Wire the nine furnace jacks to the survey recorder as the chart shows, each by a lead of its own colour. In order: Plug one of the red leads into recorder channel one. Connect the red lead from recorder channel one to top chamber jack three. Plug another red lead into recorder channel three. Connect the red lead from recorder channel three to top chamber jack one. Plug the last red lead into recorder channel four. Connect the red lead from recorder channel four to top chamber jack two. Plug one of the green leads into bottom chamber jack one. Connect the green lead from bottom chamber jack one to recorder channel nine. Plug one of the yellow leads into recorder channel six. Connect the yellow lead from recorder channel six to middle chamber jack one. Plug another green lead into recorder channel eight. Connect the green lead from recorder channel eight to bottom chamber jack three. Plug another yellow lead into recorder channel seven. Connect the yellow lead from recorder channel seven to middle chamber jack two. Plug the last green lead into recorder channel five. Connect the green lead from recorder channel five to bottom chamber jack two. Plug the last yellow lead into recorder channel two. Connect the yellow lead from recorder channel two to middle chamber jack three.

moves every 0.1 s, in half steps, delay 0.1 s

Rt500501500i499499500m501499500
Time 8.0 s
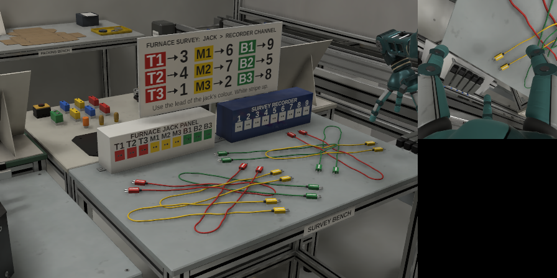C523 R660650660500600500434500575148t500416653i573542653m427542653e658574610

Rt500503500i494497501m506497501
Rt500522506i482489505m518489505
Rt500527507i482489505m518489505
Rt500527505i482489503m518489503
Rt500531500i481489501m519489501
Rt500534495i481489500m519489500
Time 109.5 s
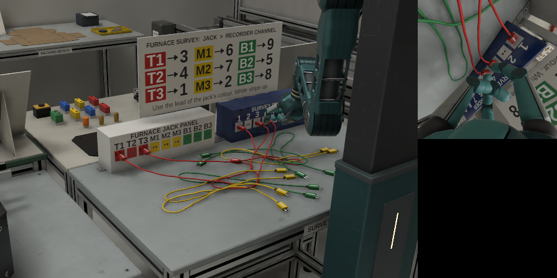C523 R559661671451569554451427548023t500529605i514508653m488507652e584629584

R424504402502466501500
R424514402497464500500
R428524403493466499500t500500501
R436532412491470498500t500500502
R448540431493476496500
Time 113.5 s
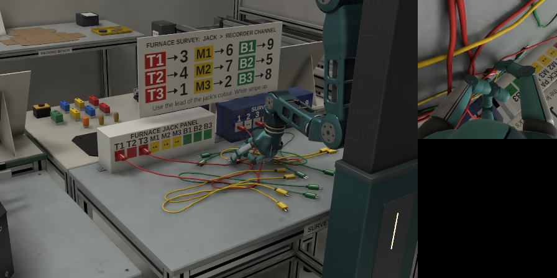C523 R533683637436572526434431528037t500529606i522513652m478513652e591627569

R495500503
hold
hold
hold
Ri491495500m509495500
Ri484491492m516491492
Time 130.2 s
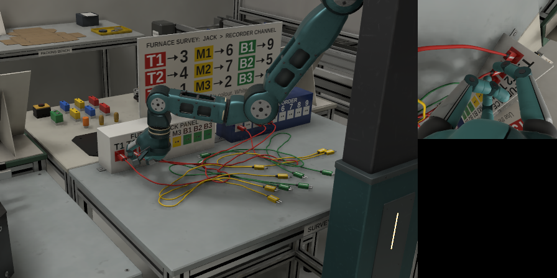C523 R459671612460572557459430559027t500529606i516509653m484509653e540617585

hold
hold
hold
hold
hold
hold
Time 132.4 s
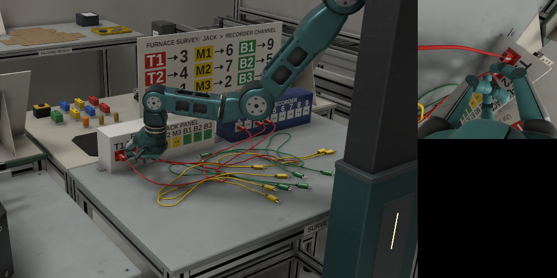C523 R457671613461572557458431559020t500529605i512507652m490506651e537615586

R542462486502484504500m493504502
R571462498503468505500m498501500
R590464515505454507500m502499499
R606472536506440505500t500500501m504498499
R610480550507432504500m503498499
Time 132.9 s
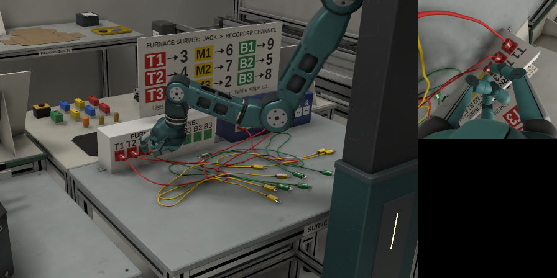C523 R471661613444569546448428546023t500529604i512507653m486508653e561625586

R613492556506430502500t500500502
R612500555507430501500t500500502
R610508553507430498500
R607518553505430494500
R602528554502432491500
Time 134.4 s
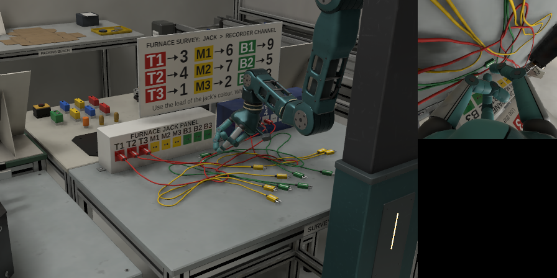C523 R518673637436572473434431471022t500529606i512507653m488507653e577628592

Rt500500498i508505500
Ri509505500m492505500
hold
hold
hold
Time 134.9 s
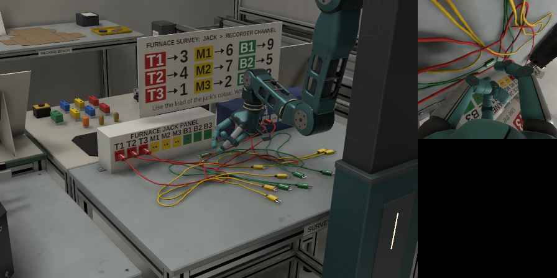C523 R518673637436572473434431471036t500529604i522512652m479512652e577628592

Rt500500501
hold
Rt500500502
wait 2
R496502507500496500500
R494506519500492500500
R488510535500488500500
R485514548500484500500
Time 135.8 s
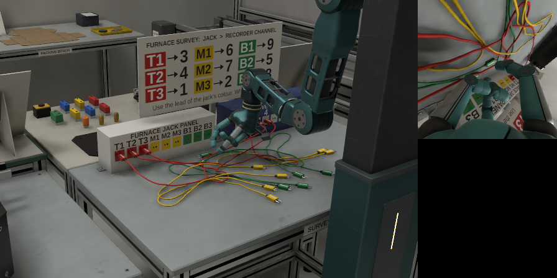C523 R517673639437572471435431469037t500530607i522513652m479512652e575627596

R482516554500480500500
R485518548500482500500
R488520535500486500500
R493522520500492500500
R498524509
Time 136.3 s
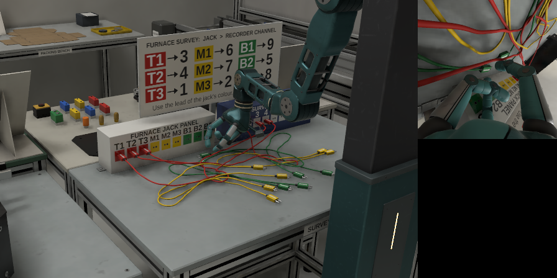C523 R513678650442571461440430461037t500530607i522513652m478512652e569623607

R498524506m497502501
R498522506m495503501
R496516505m493504501
Rm492504501
Rm492505502
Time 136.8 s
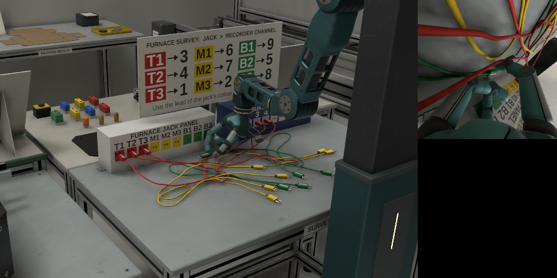C523 R514682650441571461442430459037t500529607i522513652m478513652e569623608

hold
Rm496502502
Rm499501500
Rm503499499
Rm505497498
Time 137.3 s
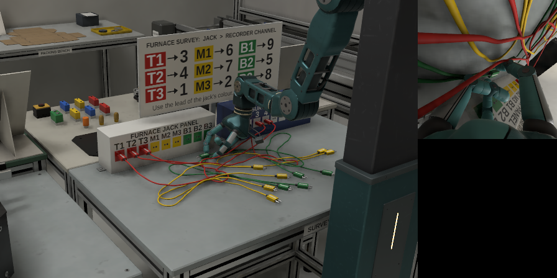C523 R514683650442572462441430459039t500529607i522513652m475514654e569623608

R496504507m506497497
Rm504498497
Rm500500499
Rm495503501
Rm489506504
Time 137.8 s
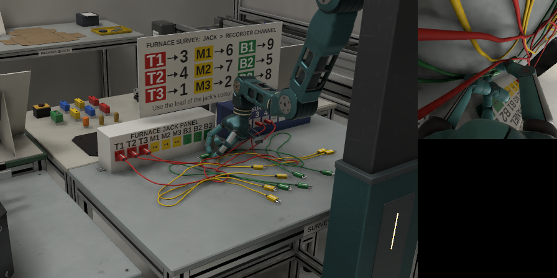C523 R513683650442572461441430459033t500530607i522513652m483510650e569623608

Rm485509505
Ri492495500m493504504
Ri486492495m508496501
Ri484491492m516491493
Ri490494493m514492493
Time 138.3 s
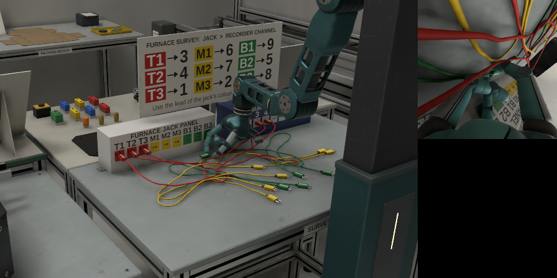C523 R513683651442571461441430460026t500530607i512507649m482510654e568623609

Ri494497496m511494494
hold
hold
hold
Rt500500498
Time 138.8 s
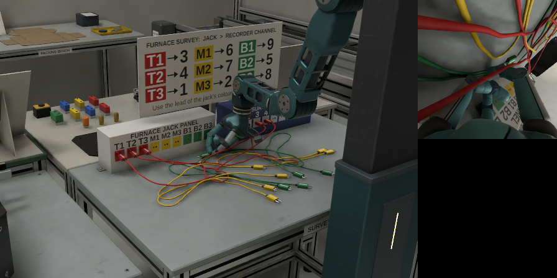C523 R513683651442571461441430460017t500529607i507504645m489506649e568623609

Rt500499497
hold
Rt500500499
hold
Rt500500501i505503505m492504499
Rt500500502i515509508
Ri515509507m493504499
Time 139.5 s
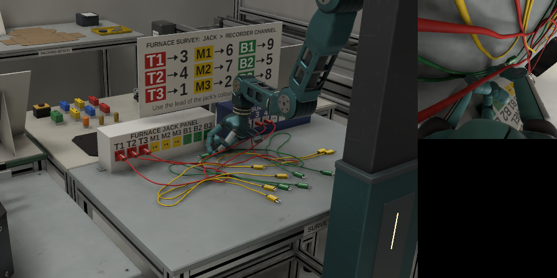C523 R513683651442571461441430460020t500529605i509505648m488507647e568623609

Rt500501502i516510507m493504499
Ri517510505m493504498
Rt500500497i517510503m493504498
Rt500499497i509505501m491505500
Ri496498498m487507503
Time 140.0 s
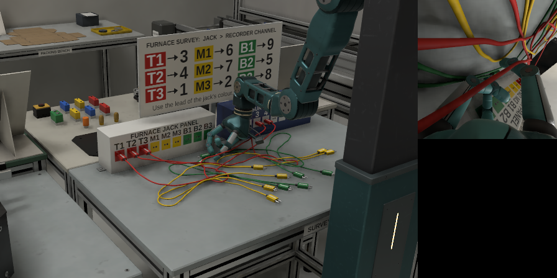C523 R514684650442571461441430460041t500529604i534519655m484509644e569623608

Ri490494498m484509506
Ri491495498m484509506
Rt500500501i491495498m484509505
Rt500500502i487493496m484509504
Rt500501502i485491495m486508502
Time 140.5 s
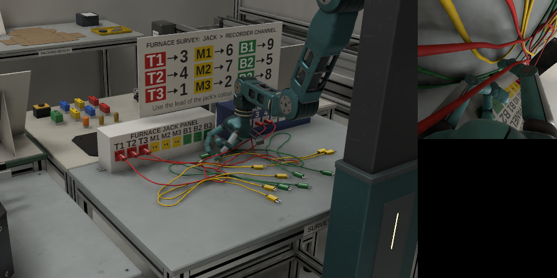C523 R514684649442571460441430461042t500529605i525514653m474515651e569623608

Rt500501502i484491494m490506499
Ri485492494m494503497
R490494515i488493495m496502497
R490486515i493496497m498501497
R490472515i501501501m498501497
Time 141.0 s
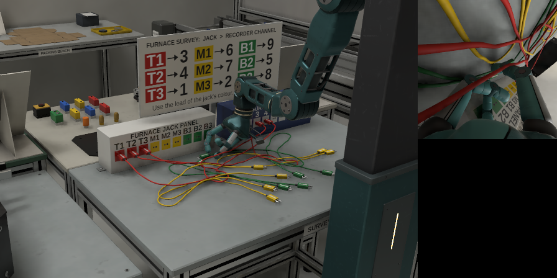C523 R514683649442571460441430460030t500530607i511507648m477514647e569623608

R490452515i509505504m497502499
R491446513i510506504m493504502
R493454515m489506505
R494470513m488507505
Rm487508504
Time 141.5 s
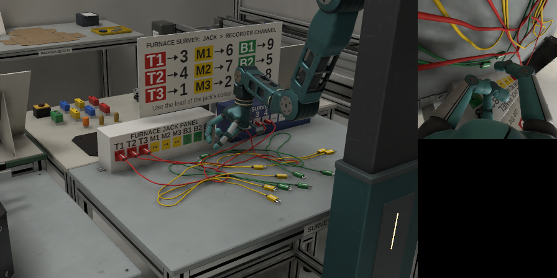C523 R514674649442572461441430460037t500530607i521512652m478513648e569623608

R492492512m486508503
hold
Rm490506500
R488496514500502500500m493504497
R482500511501508498500m494504497
R471506509500516497500m494503497
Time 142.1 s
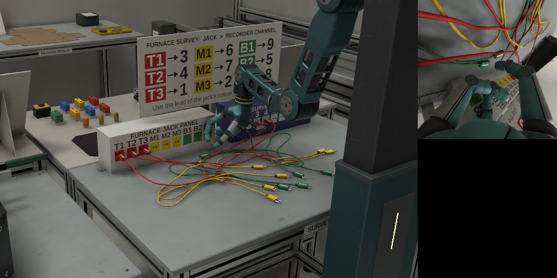C523 R514673649442571461441430460039t500530607i522513653m476514649e569624607

R461516506500522497500m494504498
R455524506498522496500m493504500
R460530510497514495500m490506503
R468530515494508495500m490506505
R476530519494502495500
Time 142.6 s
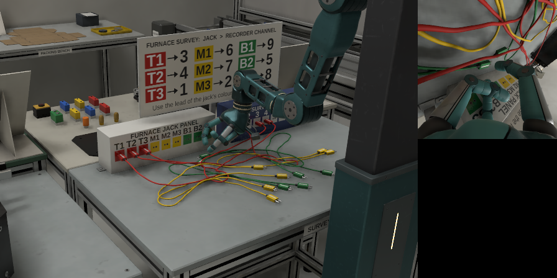C523 R509677647435571473436430469038t500530607i522513653m477513647e570625602

R480528520m490506504
R483524520
R484516521m491505501
Rm494504498
Rm494504497
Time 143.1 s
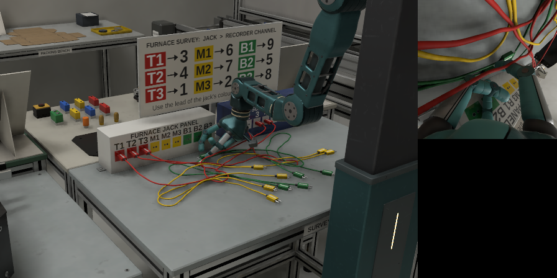C523 R508682647435571475436430468040t500530607i522513653m475515651e570625602

Rm493504497
Rm493504497
R484500521m491505499
R483492522m489507502
R483476522m485509505
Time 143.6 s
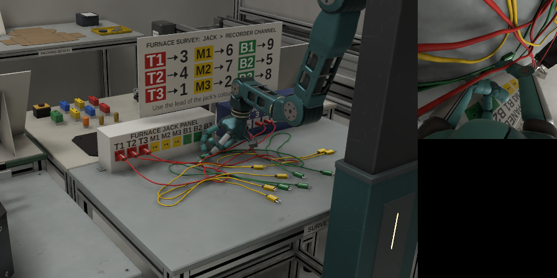C523 R509682647436572474435431469036t500530607i522513653m479512645e570625602

R483456522
R483444522m483510505
R483450522m484509504
R483466522m486508502
R485480524m491505499
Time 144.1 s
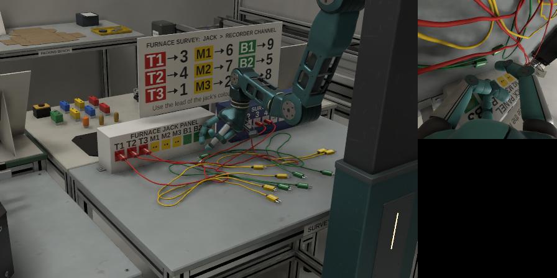C523 R508673646436572472434431471039t500530607i522513653m475514651e569625603

Rm493504497
Rm493504497
Rm493504498
R485494524m492505499
R483502525498504499500m489506501
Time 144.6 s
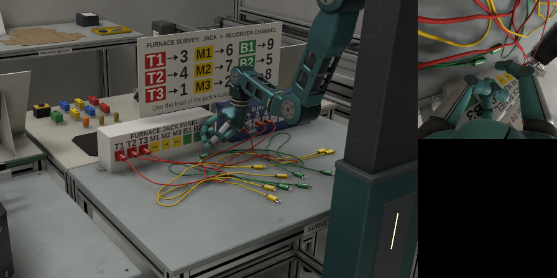C523 R508673647436572472434431471033t500530607i522513653m483510645e569625603

R482514527500508497500m487508504
R479528530498510496500m484509506
R479540530495508496500m484509506
R481540528m483510505
R481534528491502495500m486508503
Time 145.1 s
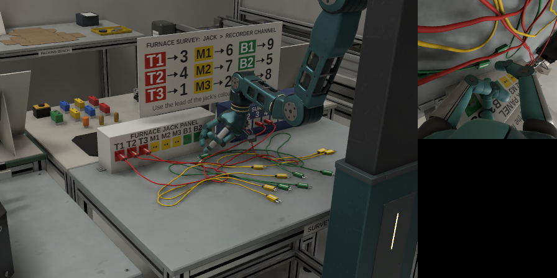C523 R508678647434572479434430472037t500530607i522513653m478513650e570625601

R481524528m489506500
R481516528m493504498
Rm493504498
Rm493504498
Rm493504498
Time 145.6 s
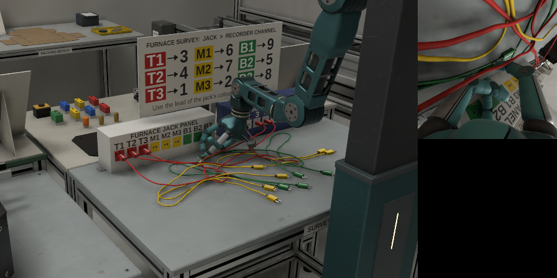C523 R508681647433572479434430472034t500530607i522513653m481511647e571625601

hold
R481502528m489506502
R482494527m485508505
R481480528m484509506
R481458528m484509505
R481446528m484509505
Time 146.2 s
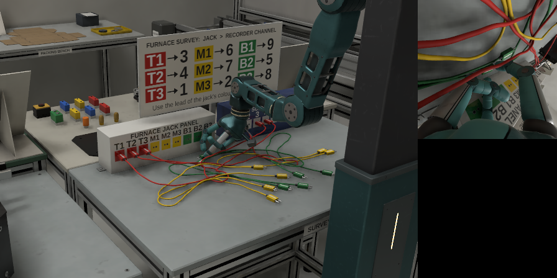C523 R508680647434572478433431474034t500530607i522513653m482510647e570625601

R482448527m486508503
R482462527m489506501
Rm493504498
Rm493504498
Rm493504498
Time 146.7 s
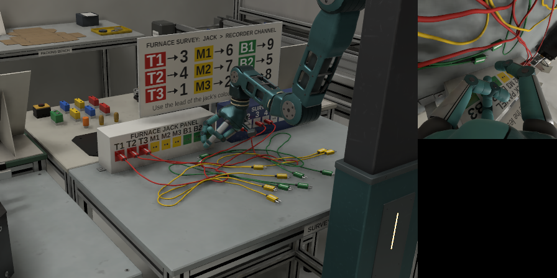C523 R507673648435572477432431475030t500530607i522513653m488507646e569625603

Rm492505499
R483496522m490506502
R486504519m486508506
R487518515m485509508
R489534509m484509508
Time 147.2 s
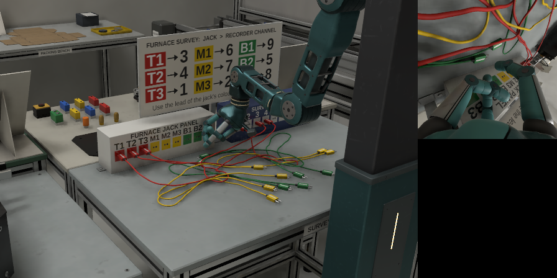C523 R507673648434572477433430475027t500530607i522513653m491505643e570625603

R489546509m484509507
R485540514494498495500t500499499m485509505
R484528518t500499498m489507501
R483518522m493504498
R482514524
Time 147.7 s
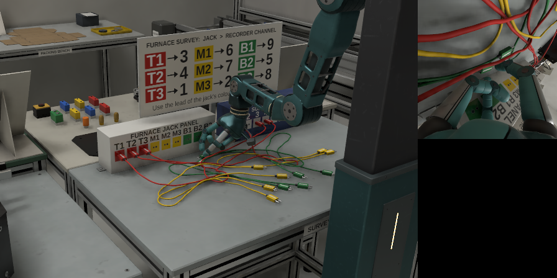C523 R507680647434572478433430473034t500529605i522513653m481511650e570625602

Rt500500501m493504498
R482508524t500501502m493504498
Rm491505499
Rm489507503
R483504522m485509506
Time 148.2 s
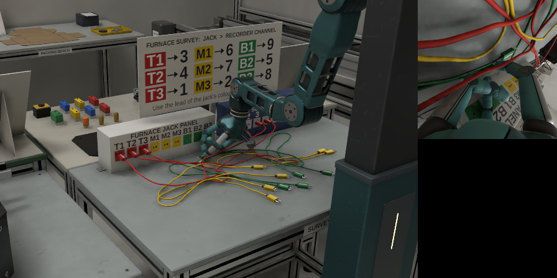C523 R507681647434572479433431473031t500530607i522513653m486508644e570625601

R486498519m484509506
R492488512m484509506
R497474503m484509505
R504460493
R510456485m489506501
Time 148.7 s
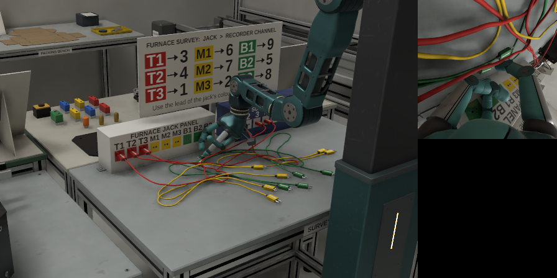C523 R508677646435572477432431475040t500530607i522513653m474515651e571626600

R514462481m493504497
R514474481m502499497
R509484487m507496500
Rm507496503
Rm507496502
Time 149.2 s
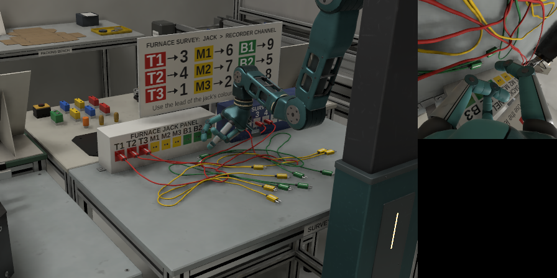C523 R510671643436573476432431475041t500530607i522513653m472516650e572626598

Rm504497502
hold
R501504498500498500500
R503512497500494500500
R505520497500490500500
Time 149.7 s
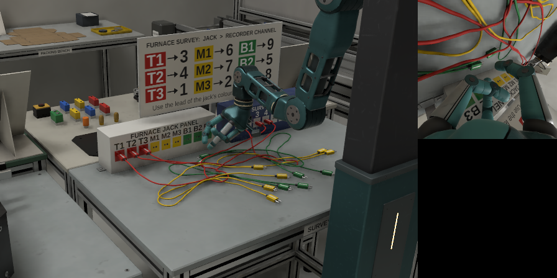C523 R511672642436573474432431474038t500530607i522513653m477513653e573626598

R505530497502488501500
R502532501502490501500
R498528506500494500500
R491518513500496500500
R488516516
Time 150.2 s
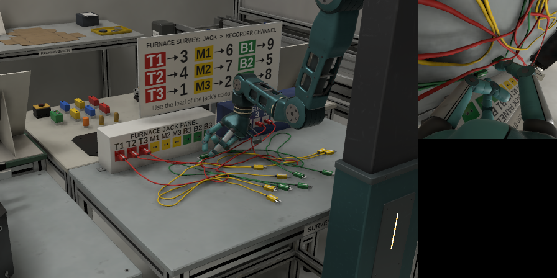C523 R511679643438572470435431469037t500530607i522513653m478513653e572626600

R488516516
R488516516
R490514515
R492510512
R496506507
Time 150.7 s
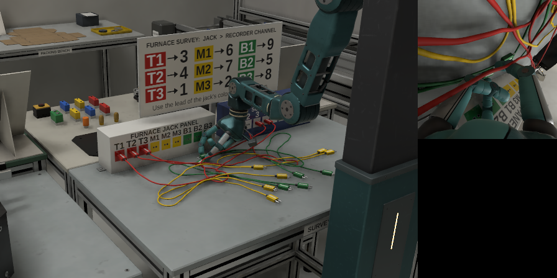C523 R508683647438572469435431469037t500530607i522513653m479512653e569624604

R496502505
Rm498501500
Rm497502500
Rm496503500
Ri492496501m497502500
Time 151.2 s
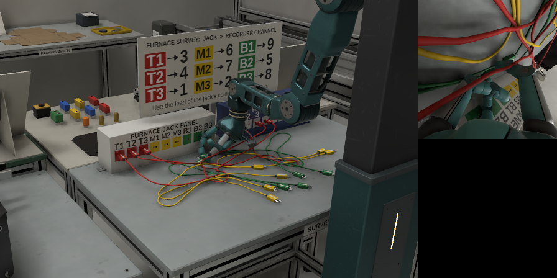C523 R508683647438572470435431468036t500530607i522513653m479512652e569624604

Ri484491492m499501500
Ri484491492m508496501
Ri488493494m509495499
Ri492495496m509495499
Ri491495495
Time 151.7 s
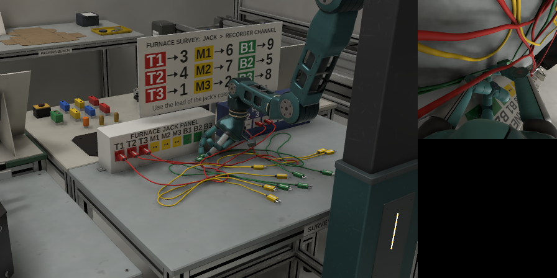C523 R508683647437572470435431468026t500530607i511506649m481511654e569624604

Ri489494494
Ri488493493
Ri488493492
Ri489494493
hold
hold
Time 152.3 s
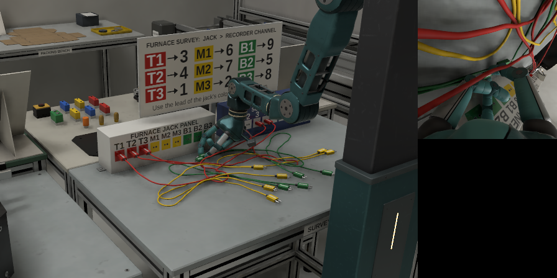C523 R508683647438572470435431468026t500530607i510506648m480511655e569624604

R503500497
R505496494
R509490487
R513484482
R518474473
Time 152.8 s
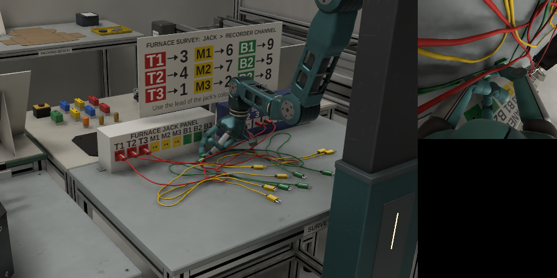C523 R509681645438572470435431468026t500530607i508505648m479512655e570625602

R525466466
R528456458
R530454457
R525460466
R518472476
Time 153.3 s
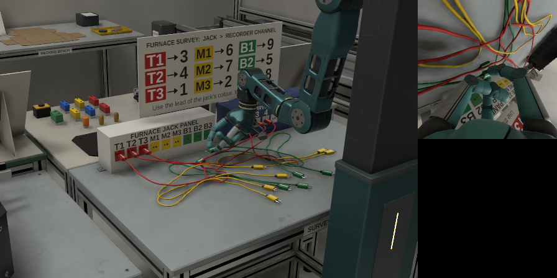C523 R516671636438572470435431468026t500530607i508505648m479512655e576628593

R508486488
hold
hold
hold
R500496497500510500500
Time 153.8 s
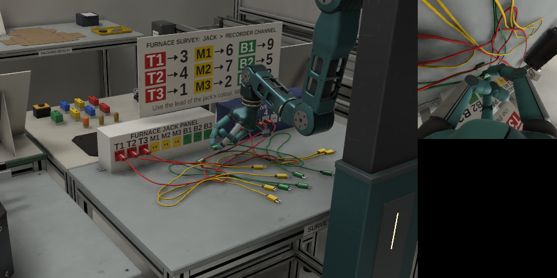C523 R517669634438572470435431469026t500530607i508505648m479512655e577628592

R498492496500522500500
R495486490500538500500
R489482488499552502500
R488480484499566502500
R485482484500572500500
